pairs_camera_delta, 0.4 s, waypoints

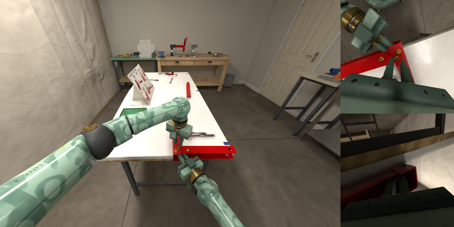R 46 201 590, -49 -50 71, -87 29 -40, 10. L 39 144 560, 1 82 58, -84 -31 44, 18. Base. Head 0 35. Camera 531, 0 -82 -57

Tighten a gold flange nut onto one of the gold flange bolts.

R: position x=+0 y=-3 z=-2 rotation rx=+0.0 ry=+0.0 rz=+0.0 grip=-10 | L: position x=+0 y=+0 z=+0 | base forward=+0 left=+0 turn_left=+0.0
